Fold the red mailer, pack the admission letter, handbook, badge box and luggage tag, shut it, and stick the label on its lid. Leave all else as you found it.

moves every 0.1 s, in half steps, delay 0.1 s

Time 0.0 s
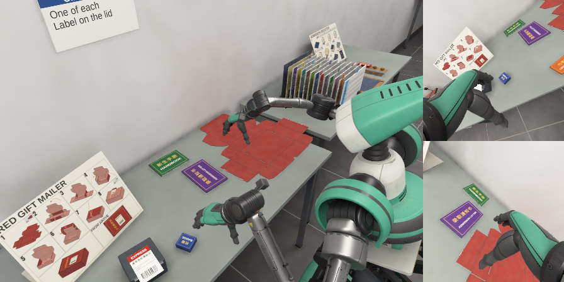C537 R516681496500600501423500564096t515488623i521606624m504606625r487607622l472604602e607662517 L495681381499600500577500436096t515512623i521394624m504394625r487393622l472396602e550690315

hold
R502492500e504488500 L502494500
R502476498e510462497 L502480498e493496507
R502458496502500502500e517436492 L502462498502500502500e491484511
R504444496e519424488 L502448498e491470511
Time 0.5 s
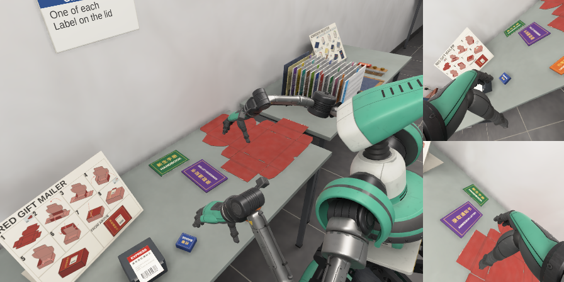C537 R516677496500600501423499564096t515488623i521606624m504606625r487607622l472604602e608659516 L495679381499600500577501436096t515512623i521394624m504394625r487393622l472396602e549690316

R504440498e517422486 L504442498e489458509
R502450500e513434485 L502450500e493460507
R500458502e511442485 L500456502e498460504
R498462502e511446487 L500460502e502460502
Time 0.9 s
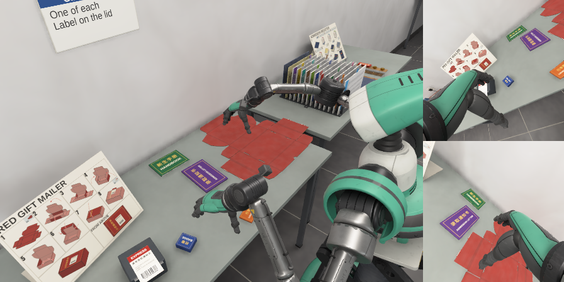C537 R516665495499600502423499564096t515488623i521606624m504606625r487607622l472604602e612641513 L496666381498600501577502436096t515512623i521394624m504394625r487393622l472396602e547680318

R500460500e511444485 L500458500e502458502
R500458500e510442485 L500458500e502458502
R500458500e510442485 L500458502e500458504
R498464502498500500500e507446487 L500462502e497462506
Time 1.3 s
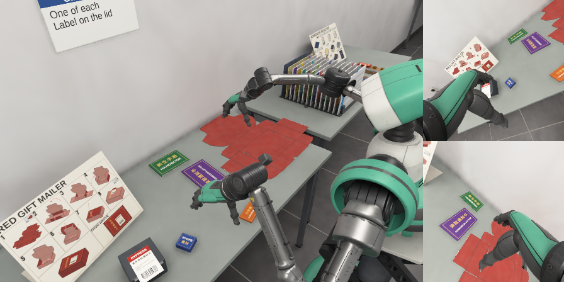C537 R516657495500600502423499564096t515488623i521606624m504606625r487607622l472604602e613632510 L496659381499600501577501436096t515512623i521394624m504394625r487393622l472396602e547674318

R498472502e507454489 L498470502498502500500e499470508
Re507464491 L498484502e503484510
R500496502500500500500 L500494502500500500500e501494512
hold
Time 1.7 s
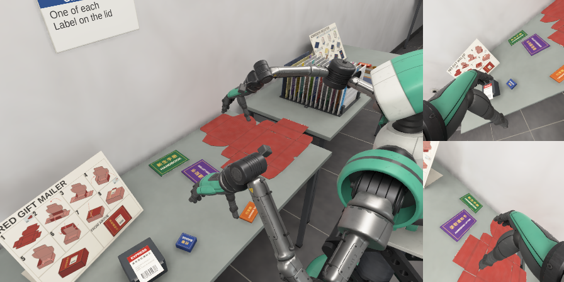C537 R516653495500600501423499564096t515488623i521606624m504606625r487607622l472604602e615622508 L495654381499600500577501436096t515512623i521394624m504394625r487393622l472396602e547667320

R500502502
L498498502500500500500
hold
B502496498
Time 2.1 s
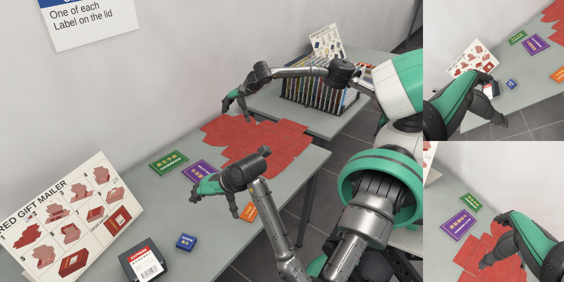C537 R516654496500600501423500564096t515488623i521606624m504606625r487607622l472604602e615622508 L495654382499600500577500436096t515512623i521394624m504394625r487393622l472396602e548668320

L502496498 B509486492
B517472484
B523462478
B524459476
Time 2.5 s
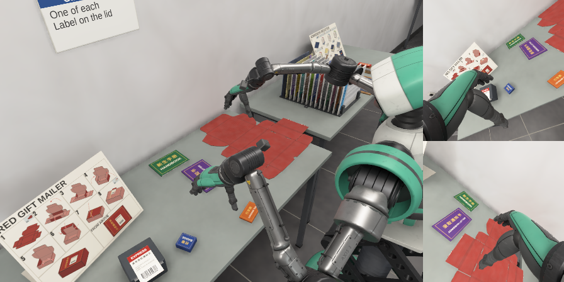C537 R519653506500600502425499566096t515488623i521606624m504606625r487607622l472604602e618621515 L495654393499600501575501434096t515512623i521394624m504394625r487393622l472396602e546668329

R503500508 B521464478
B514476485
B507488494
B508488499
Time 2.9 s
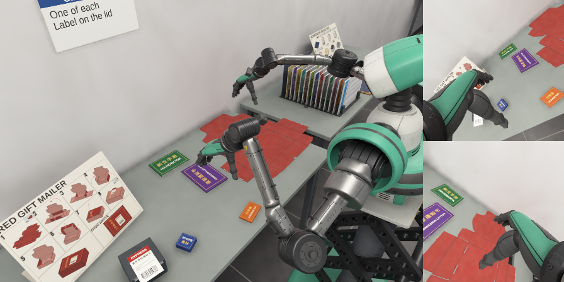C537 R528654531500600500429500570096t515488623i521606624m504606625r487607622l472604602e628621532 L498653418499600499571500430096t515512623i521394624m504394625r487393622l472396602e545668350

B516478501
B522469501
B521470500
B513479499
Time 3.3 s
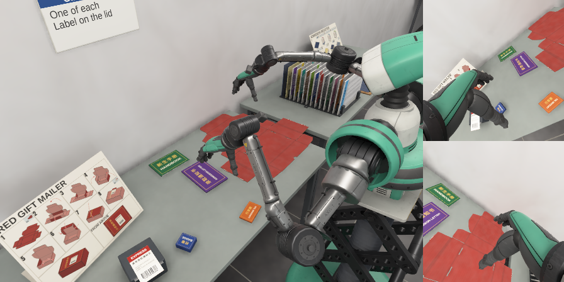C537 R529653539500600501428499570096t515488623i521606624m504606625r487607622l472604602e629621541 L499654427499600500571501430096t515512623i521394624m504394625r487393622l472396602e546668360

hold
hold
hold
hold
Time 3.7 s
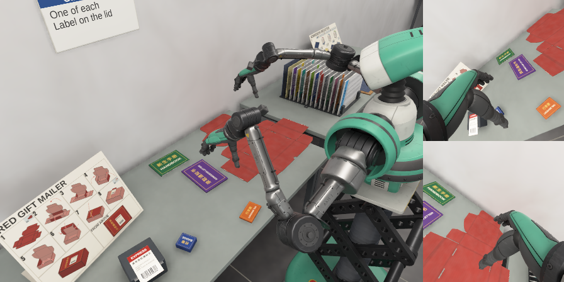C537 R530653542500600501428499570096t515488623i521606624m504606625r487607622l472604602e631621548 L501654430499600500571501430096t515512623i521394624m504394625r487393622l472396602e548668366

hold
hold
hold
hold
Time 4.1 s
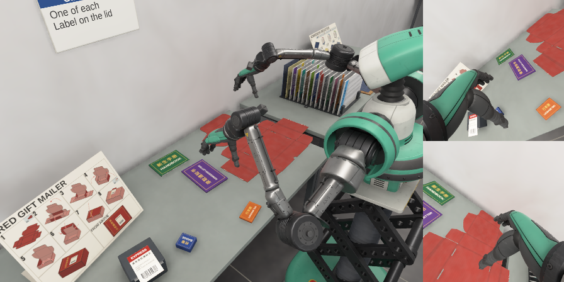C537 R531654545500600500429500570096t515488623i521606624m504606625r487607622l472604602e631621548 L501654433499600499571500430096t515512623i521394624m504394625r487393622l472396602e548668366

hold
hold
hold
Li499500500m500507500r500502500
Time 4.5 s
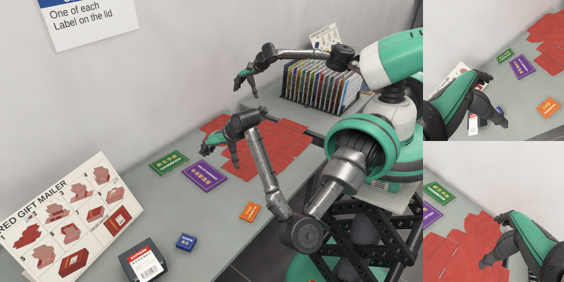C537 R530653543500600501428499570096t515488623i521606624m504606625r487607622l472604602e630621547 L500654431499600500571501430096t515512623i521394624m504394625r487393622l472396602e548668366

Li497500500m500533494r500520501l501508504
Li495500500m501555473r501551487l503537506
Lm502549457r502561457l507561486
Li497500500m502525462r502539448l506551460
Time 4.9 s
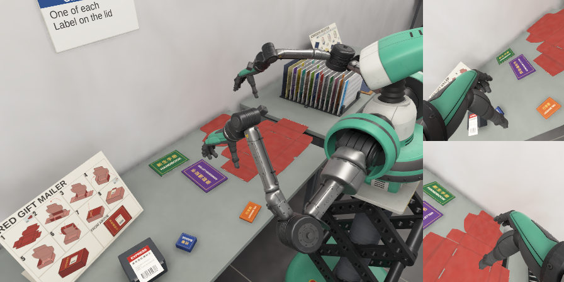C537 R530653543500600501428499570096t515488623i521606624m504606625r487607622l472604602e631621547 L501654431499600500571501430078t515512623i517395624m505442608r488435615l474423609e548668366

Lm501507480r502513465l504524457
Lm500502493r501501488l500503472
Lm500501495l500500492
Lm500500496r500500496l500499496
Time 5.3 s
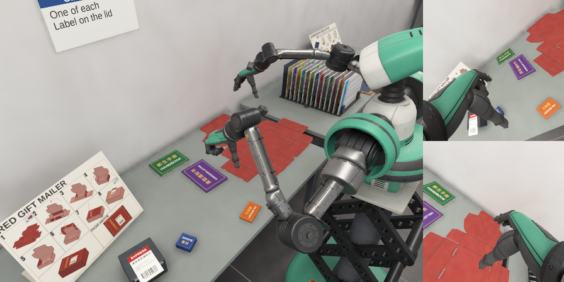C537 R530653544500600501428500570096t515488623i521606624m504606625r487607622l472604602e631621547 L501654431499600500571501430071t515512623i515395624m506457578r490460570l479461562e548668366

Ri499500500m500493500r500499500
Ri497500500m500467494r500480501l501492504 Lr500500498l500500498
Ri495500500m501445473r501448487l503463506
Rm502451457r502438457l507439486
